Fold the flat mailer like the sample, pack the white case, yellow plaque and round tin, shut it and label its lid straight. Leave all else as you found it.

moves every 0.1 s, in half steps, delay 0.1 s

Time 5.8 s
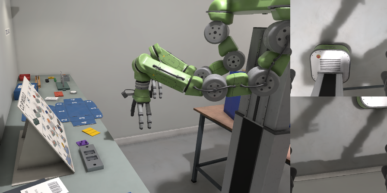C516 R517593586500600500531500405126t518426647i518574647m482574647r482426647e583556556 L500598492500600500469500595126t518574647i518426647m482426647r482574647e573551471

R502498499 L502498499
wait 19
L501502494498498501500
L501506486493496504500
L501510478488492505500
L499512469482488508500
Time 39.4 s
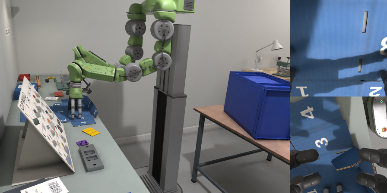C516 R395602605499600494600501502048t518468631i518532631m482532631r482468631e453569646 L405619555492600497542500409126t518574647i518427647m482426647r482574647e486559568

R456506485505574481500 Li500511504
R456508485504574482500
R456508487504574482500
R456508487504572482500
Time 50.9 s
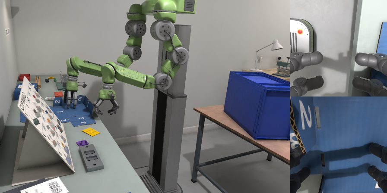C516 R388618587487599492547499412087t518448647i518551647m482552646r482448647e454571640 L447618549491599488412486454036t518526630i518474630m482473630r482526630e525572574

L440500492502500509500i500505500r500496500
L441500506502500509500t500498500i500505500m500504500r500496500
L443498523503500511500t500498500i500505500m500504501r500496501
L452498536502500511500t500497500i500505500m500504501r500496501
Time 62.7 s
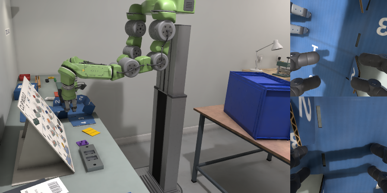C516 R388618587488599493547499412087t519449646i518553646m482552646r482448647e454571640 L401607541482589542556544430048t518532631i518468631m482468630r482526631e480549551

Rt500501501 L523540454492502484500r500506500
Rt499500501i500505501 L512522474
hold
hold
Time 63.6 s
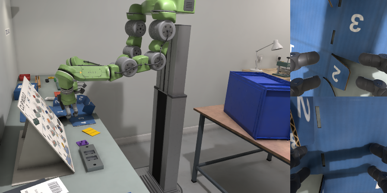C516 R388618587488599493547499412087t518448647i518552646m482552646r482448647e454571640 L404612535489592539558538428048t518532631i518468631m482468630r482532631e478549548

Rt500500501
Rt500500501
Rt501500500
Rt500500499 L500504502
Ri500507501 L497514505497502495500
L494528507494504490500
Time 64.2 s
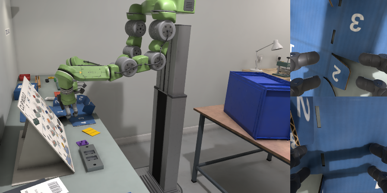C516 R388618587488599492547499412087t519448646i518552646m482552646r482448647e454571640 L404612535489592539558537428048t518532631i518468631m482468630r482532631e477549548

L495538503490502489500
Rt500500501 L500542500488500491500
L496526507495500497500
L489504518503500503500
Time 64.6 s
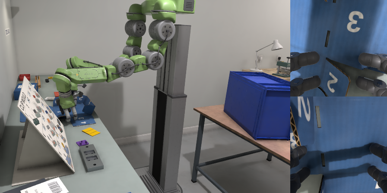C516 R388618587488599492547499412087t519448646i518552647m482552646r482448647e454571640 L404620536497594533560528425048t518532631i518468631m482468630r482532631e474550549

Ri500507501e508506502 L485482519505504512500e509510506
L482468514504508517500
L476460515504510519500
L471460520503512521500
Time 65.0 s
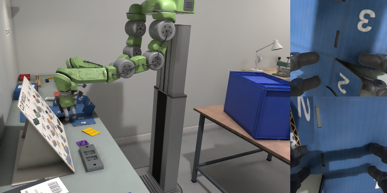C516 R388618587488599492547499412087t519448647i518552647m482552646r482448647e454571640 L400616539489593536554536424048t518532631i518468631m482468630r482532631e475551551

L466466529505512522500
Rt500499500i500508501 L465476535506512518500
L467490543505508512500
L468502548
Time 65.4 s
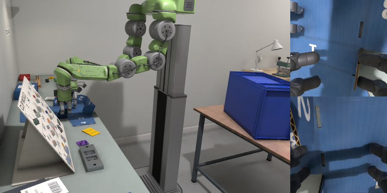C516 R388618586488599492547499412087t519448647i518552647m482552646r482448647e454571640 L393609546480590540542545421048t518532631i518468631m482468630r482533631e475551553

L470518546492500498500r500499499
Ri500508500 L473532543481500491500t501499499r500498499
L479542536478500489500
Rt499499500 L485544527478500490500
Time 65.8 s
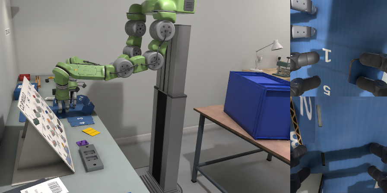C516 R388618586488599492546499411088t519448647i518552647m482552646r482448647e454571640 L388614555483593533543537418049t519533631i518468631m482468630r482532630e470551558

Ri500507500 L492532517485500494500t500498499
L497514505r500499501
Rt499498501i500506500
L500504500
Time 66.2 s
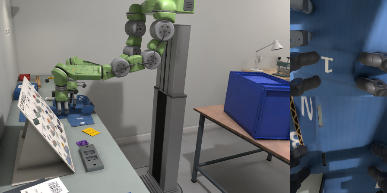C516 R388618586487599492546499411088t518449646i518553647m482552646r482448647e454571640 L386619558487596525544528415048t519532630i518468631m482468630r482531630e469552560

hold
Ri500506500 Lt499499500r500501502
Rt500502500i500501500m500497500r500503500 L500500498502500499500t499497500i500503500m500503500r500498501
Rt500508500i500493500m500491499r500508500 L506478485506500501500t499495500i500505500m500505500r500496501
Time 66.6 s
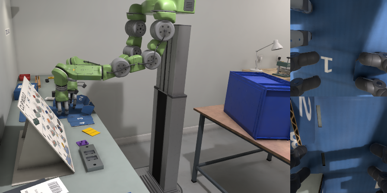C516 R388618586487599493546499411088t518448647i518552647m482552646r482448647e454571640 L386619558487596525544528415048t519532631i518468631m482468630r482531630e469552560

Rt500511495i500488495m500487493r500512494 L513452470507500504500r500495501
Rt500512494i500486494m500487489r500512491 L521446454502500500500t500496500i500505500m500505500r500495501
R509516504t500512494i500484492m500487486r500512485 L526460444495502495500t500496500i500505500m500505500r500495500
R505484503t500511493i500483489m500490490r500511489 L521490447488502481500i500505500m500505500r500495500
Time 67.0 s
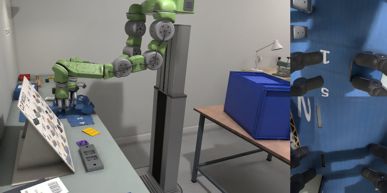C516 R388619586487599494546500411075t518455642i518546641m482536638r482462640e454571640 L389611551486595527544530416036t518526631i518474631m482474630r482525631e472549557

R501448502500500498500t500514489i500485491m500497495r500504493 L516518459483504469500t500497500i500505500m500505500r500495500
R486426507505502489500t500511491i500495494m500497498r500503498 L512528466480504462500t500497500i500505500m500505500r500495500
R472432514512500476500i500496498r500502500 L513528470480504464500t500497500i500505500m500505500r500495500
R459452517516500469500t501503502i500496498m500493498r500507498 L510520478484502473500t500497500i500505500m500505500r500495500
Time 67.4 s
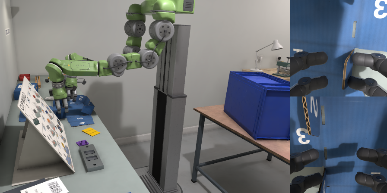C516 R387609587493600497546501411043t518471631i518530631m482529631r482470631e448564636 L393614542508598516547510412027t518523631i518480630m482480630r482519631e460541554

R458474519518500467500t500505503i500484493m500483493r500518493 L507514487490502483500t500496500i500505500m500505500r500495500
R474488512512500476500t500496501i500499500m500501501r500501500 L506504493t500496500i500505500m500505500r500495500
R494494507t500499497r500495502 Lt500496500i500505500m500505500r500495500
L508498502t500496500i500505500m500505500r500495500
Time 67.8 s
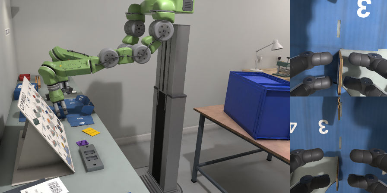C516 R380605590512599507547500411035t518471633i518523628m482521628r482479628e436552631 L394617539519598510546500411016t518518631i518486631m482486630r482513631e455538554

Rm500504501 Lt500496500i500505500m500505500r500495500
R504498501 Lt500495500i500505500m500505500r500495500
Lt500495500i500505500m500505500r500495500
Lt500495500i500505500m500505500r500498500
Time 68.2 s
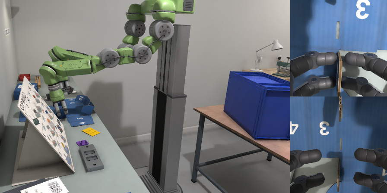C516 R381604591512599507546500411039t518472630i518527630m482528631r482472631e436553631 L394617539518598510546500411005t518513631i518492631m482491631r482508631e455538554

Lt500495500m500499500r500500499
Lt500500499i500501499m500501499r500498499
Lt500494495i500510493m500511493r500488493
Lt500488491i500519486m500521486r500479486
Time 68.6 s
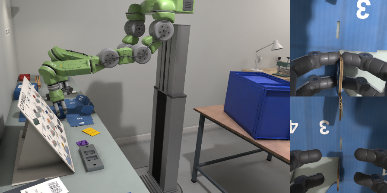C516 R380604590512599507546500411039t518472630i518528630m482528631r482472631e436553631 L394617539519598510546500411000t518510631i518494631m482492631r482508631e455538554

Lt500483488i500524480m500526480r500474479
Lt500485489i500524480
hold
R503498503 L506496501
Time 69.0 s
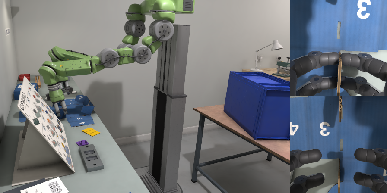C516 R380604591512599507546500411039t518472630i518528630m482528631r482472631e436553631 L394617539518598510546500411000t518508630i518494630m482493630r482508631e455538554

R505496503 L508496502
L508496502
hold
hold
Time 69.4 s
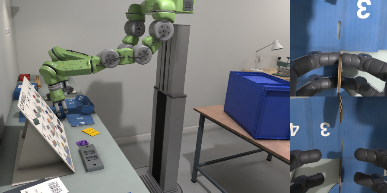C516 R381604591512599507546500411039t518472630i518528630m482528631r482472631e436553631 L395617539518598510546500411000t518508630i518494630m482493630r482508631e456539554

hold
R487518493504502491500t500507500i500495500m500495500r500505500 L502496499494502509500e519508507
R475534484509504481500 L505494497489504520500
R477534484511504482500m500495500r500505500 L508494500487502528500
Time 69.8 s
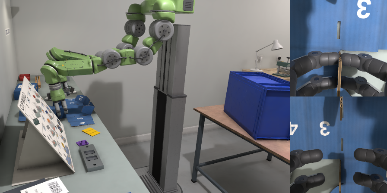C516 R378608589519598510545500411031t518477630i518524630m482525631r482475631e430549627 L395616538512599505545500411000t518508630i518494630m482493631r482508631e461542556

R488526491508500485500i500495500m500495500r500505500e450440469 L511494505485500529500
R497516497504500491500i500495500m500495500r500505500e467458482 L515492508484500531500e541526516
R501506502500500498500t500501500i500495500m500495500r500505500e485482492 L516492510483500535500
Rt500502500i500495500m500495500r500505500 L518494511483500537500
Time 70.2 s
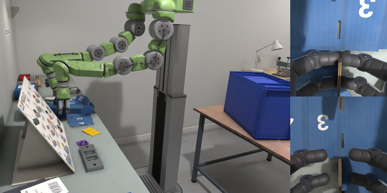C516 R376612588527595514545500411024t518479630i518519630m482519631r482481630e423540623 L396615539490599495545500411000t518508630i518494630m482494631r482508631e477550562

Rt500503500i500495500m500495500r500505500 L519496509481500537500
Rt500504500i500495500m500495500r500505500 L515498508481500535500
Rt500504500i500495500m500495500r500505500 L515502508483500535500
Rt500504500i500495500m500495500r500505500 L513502507484502533500
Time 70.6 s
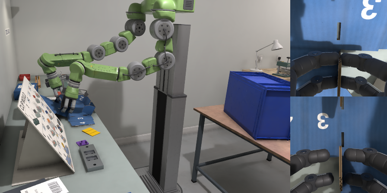C516 R376612588526596513545500411014t518483630i518513630m482513631r482487631e423541623 L398614540466593483545500411000t518508629i518494630m482494631r482508631e495559568

Rt500504500i500495500m500495500r500505500 L513502505487502530500t501486490m500525478r500473477
Rt500504500i500495500m500495500r500505500 L509500504491500520500
Rt500504500i500495500m500495500r500505500 L505502503493500511500
Rt500504500i500495500m500499500r500505500
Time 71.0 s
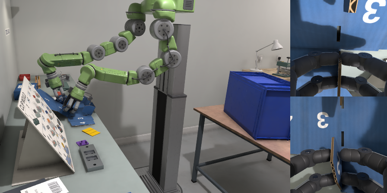C516 R376612588526596513545500411003t518488631i518508630m482509631r482492631e423541623 L399614540454586477545500411000t519508630i518494630m482494631r482508631e504563570

Rt500505500m500500499r500500499
Rt500502499i500496498m500494497r500505497 L502500500500500502500
Rt500508494i500487490m500483489r500515490
Rt500514489i500478482m500475482r500523483
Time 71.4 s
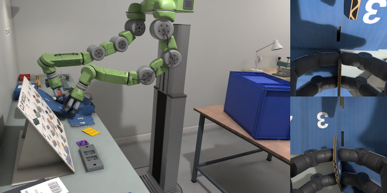C516 R376612588526596513545500411000t518490630i518506630m482508631r482494630e423541623 L399614541454585477545500411000t519508630i518494630m482494631r482508631e505563570

Rt500516488i500476480m500474479r500525480
Rt500514489
Ri500475479
Lt500488492i500522484m500522481r500476480
Lt500495497i500510494m500510493r500488493
Lt500501500i500501500m500500501r500499500
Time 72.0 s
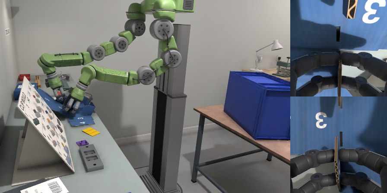C516 R376612587526596513545500411000t518492629i518506630m482507631r482493630e423541623 L399614541453585477545500410000t519508630i518494630m482494631r482508631e505563570

Li500499500m500499500r500501500
Lt500502500i500498500m500498500r500502500
Lt500502500i500498500m500498499r500502499
Lt500505500i500495500m500495499r500505499
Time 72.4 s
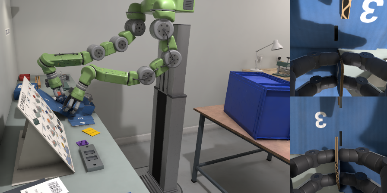C516 R376612588526596513545500411000t518492629i518506630m482507631r482493631e423540623 L400614540453585476545500410002t519510630i518492630m482492632r482509632e505563570

Lt500510500i500489500m500488499r500510499
Lt500508500m500490499
Lt500504501m500494500
Lr500502500
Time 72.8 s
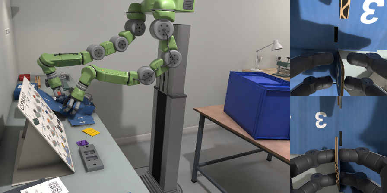C516 R376612588526596513545500411000t518492629i518506630m482507631r482493631e423540623 L400614540453585476545500410020t519519630i518483630m482482630r482518631e505563570

hold
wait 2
Rt500513491r500526479
R510500502495500513500 L511496505504500493500
R519500505488502526500 L523496508509502481500
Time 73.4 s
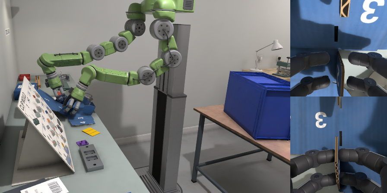C516 R376612588526596513545500411000t518492629i518506630m482507631r482493631e423540623 L400614541453585476545500410022t519519631i518481630m482481631r482519631e505563570

R525502508484500531500 L530494511513502472500
R522500510484500533500e576582543 L534494514516500467500
R518502511484500533500e572574542 L533498516516500467500
R517504508484500533500e572566542 L531502516516500469500
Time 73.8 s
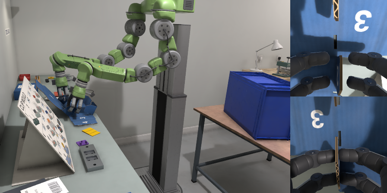C516 R380613589502600501544500410000t518492629i518506630m482507631r482493631e441560634 L407614544474596487544500410022t519519631i518481630m482481631r482519631e499558569

R515506508484500533500 L531504516513500472500
R515508508483500535500 L533508516510500476500
R517508508483500535500 L530508513509500481500
R517506508485500536500 L524506512507500487500
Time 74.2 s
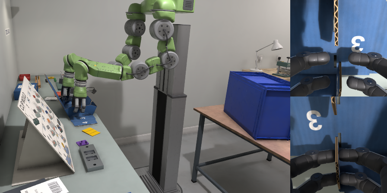C516 R382614590481598491544500410000t518492629i518506630m482507631r482493631e451569640 L413615547490599494544499410022t519519631i518481630m482481631r482519631e496555568

R515508508485500536500 L515502508504500493500
R513510505484498533500 L507500504
R509506504488498524500
hold
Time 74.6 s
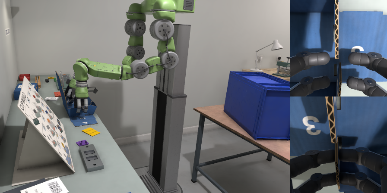C516 R384615591459589480544500410000t518492629i518506630m482507631r482493631e467577651 L416616548494600497544500410022t519519631i518481630m482481631r482519631e495554567

hold
hold
L502500500
R502500500
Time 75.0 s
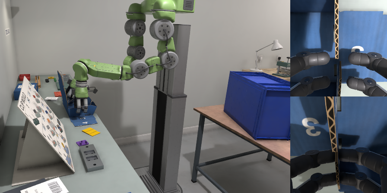C516 R384615591458589479544500410000t518492629i518506630m482507631r482493631e468578652 L416616548494600497544500410022t519519631i518481630m482481631r482519631e495554567

L502500500
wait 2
Rt501512492m500475478 L507502506496496509500t500497500i500501501m500502500r500498500
L514504512491494519500t500494500i500504501m500505500r500495500
L514502512492496517500m500505500r500495500
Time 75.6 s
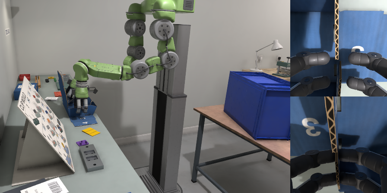C516 R384615591458588479544500410000t518492629i518506630m482507631r482493631e468578652 L416617548490599495545500411020t519518631i518481631m482482631r482518631e500556569

L507498506496498507500t500496500i500505500m500505500r500495500
Lt500497500i500506500m500505500r500495500
Lt500497500i500506500m500505500r500495500
Lt500497500i500506500m500505500r500495500
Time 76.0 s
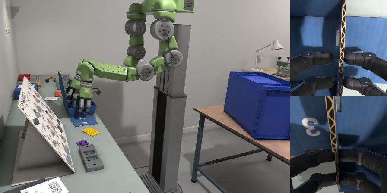C516 R384615591458588479544500410000t519492630i518506630m482507631r482493631e468578652 L417616549485598492547500412008t519512631i518488631m482488631r482512631e502557570

R500500500 Lt500496500i500506500m500505500r500495500
Lt500496500i500506500m500505500r500495500
Lt500498499i500502499m500501499r500499499
Ri500475478 Lt499498498i500505497m500505497r500495497
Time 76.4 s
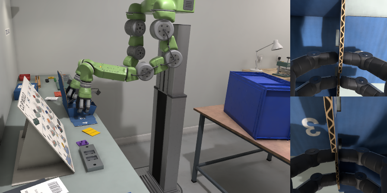C516 R384615591458588479544500410000t519492630i518506630m482507631r482493631e468578652 L417617549485599492547500412000t519509631i518493632m482492631r482508631e502557570

Lt499496496i500509494m500509494r500491494
Lt500494495i500512492m500512492r500488492
Rt500506496i500485490m500486490r500515491 Li500511493m500511493r500489493
Rt500499500i500499500m500499500r500501500 Li500510493
Ri500501500m500501500r500499500
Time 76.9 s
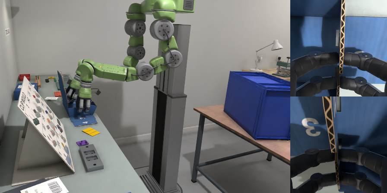C516 R384615591458588479544500410000t519491630i518506630m482507632r482492631e468578652 L417617549485599492547500412000t519508630i518494630m482493630r482507630e502557570

Rt500499500i500502500m500502500
Rt500498500i500502500m500502500r500498500
Rt500497500i500503500m500503500r500498500
Rt500491500i500510500m500510499r500490499
Rt500487501i500515500m500514499r500486499
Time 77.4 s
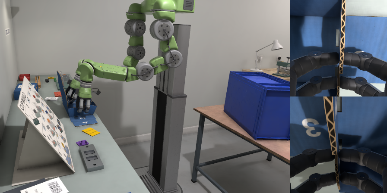C516 R383616591458588479544500410005t519488630i518509630m482510632r482490631e468578652 L417617549485598492547500412000t519508630i518494630m482493630r482507630e502557570

Rt500484501i500518500m500517499r500483500
Rt500485503i500516501m500516500r500485501
Rt499491501i500511500r500490500
hold
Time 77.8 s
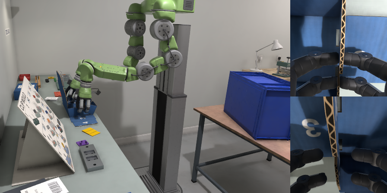C516 R384616591458588479544500410043t519469632i518528631m482529631r482472631e468578652 L417617549485599492547500412000t519508630i518494630m482493630r482507630e502557570

Rm500502500 L502500500497500505500
Rt500500499 L502502500493500513500
R501494502t500501499 L502506500489500520500
R503486503 L502506500488500526500
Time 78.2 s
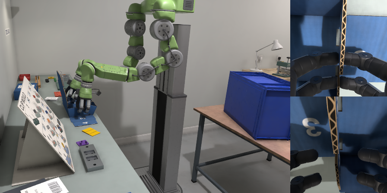C516 R383616591458588479544500410049t518467631i518532630m482532631r482468631e468578652 L417617549479597489547500412000t519508630i518494630m482493630r482507630e507559571

R505470503 L502508500487500528500
R509448504 L502510500485500527500
R509432513501500496500 L502512500485500527500
R510430527501500488500 L502512500486500525500t500495497i500509495
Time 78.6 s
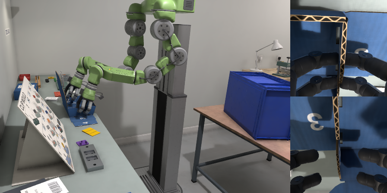C516 R385608592458588479544500410048t518468631i518532630m482532631r482468631e467576651 L416618549461590479547500412000t519508629i518494629m482493630r482507630e518563573

R500448549502498474500 L504512501489500522500
R487480571504494460500 L504510501492500517500
R477504585503494451500 L501510502496500509500
R474514590504494450500 L501508502
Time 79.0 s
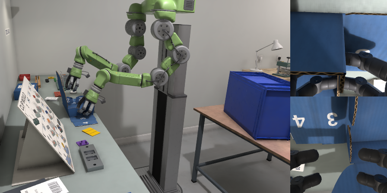C516 R384600603478595480546492412048t518468631i518532630m482532631r482468631e457570651 L416618548449582473547500412000t519508630i518495629m482493630r482507630e524565574

R476532581503494455500
R483564562502496466500
R493586537501496478500
R498584516
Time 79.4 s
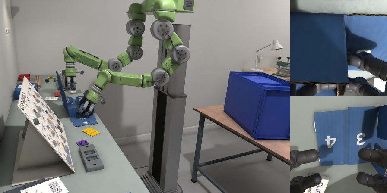C516 R380610618508598481545480413048t518468631i518532630m482532631r482468630e447566653 L415618549448581473547500412000t519508630i518495629m482493630r482507630e525565574

R501560502
R502528499
hold
hold
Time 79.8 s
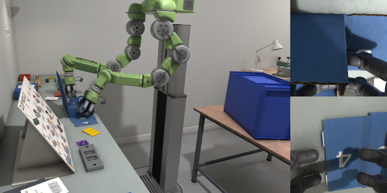C516 R380620619510598481545479413048t518468631i518532630m482532631r482468630e447569653 L415618549448581473547500412000t519508630i518495629m482493630r482507630e525565574

hold
L504510501
L506512499
L506514499
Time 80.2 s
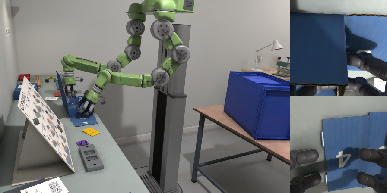C516 R380620619509598481545479413048t518468631i518532630m482532631r482468630e448569653 L415618549448581473547500412000t519508630i518495630m482493630r482507630e525565574

L506516499
hold
L506514499500498498500
hold
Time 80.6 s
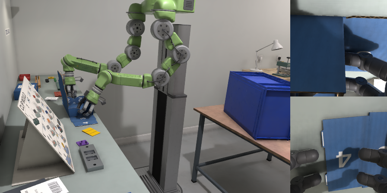C516 R380620619509598481545479413048t518468631i518532630m482532631r482468630e448569653 L416619548448580472547500412000t519508630i518494630m482493629r482507629e525566574

hold
R503506497502500500500 Lt500493496i500511493m500514491r500487492
R504512493 Lt500488492i500518487m500521485r500479486
R505510489499500498500 Lt500485490i500522483m500524481r500476482
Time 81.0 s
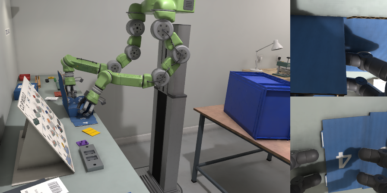C516 R381622619509598482545480413048t518468631i518532630m482532631r482468630e448569653 L416619548448580472547500412000t519508630i518495630m482493629r482507629e525566574

R507502487 Lm500525481
R510500486497500497500
R509500488494500499500
R506498491493500496500
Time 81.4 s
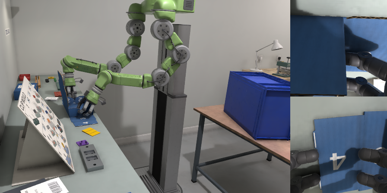C516 R381622616510597480545477414049t518467631i518532630m482532631r482465630e448569653 L416619548448580472547500412000t519507629i518495629m482493629r482508629e525566574

R505496495491500496500
R505488495489498495500t501501500r500504500e493504504 Le498500500
R503480495487498493500r500505500
R504470491485500492500r500506500
